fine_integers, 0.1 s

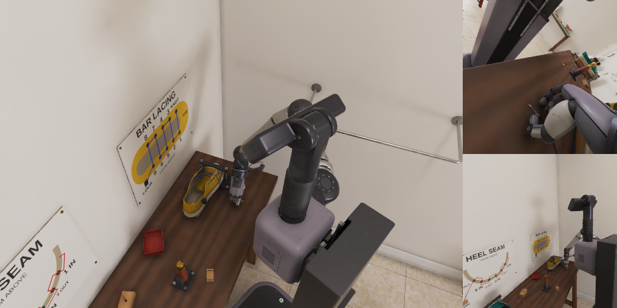R 362 -144 0, 0 0 -100, -52 86 0, 14, tips 14 21 91, 14 59 92, 6 37 62, -8 34 55. Base. Camera -161 426 1098, 48 -49 -73, -71 -71 0
36171,-14350,-20,-8451,30238,69,1366,1435,2130,9072,1430,5859,9195,566,3654,6190,-815,3419,5492,0,0,0

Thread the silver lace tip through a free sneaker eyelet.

36935,-13720,14,-8438,30240,64,1329,1366,2127,9058,1424,5732,9184,567,3656,6202,-813,3419,5503,-17,-7,1
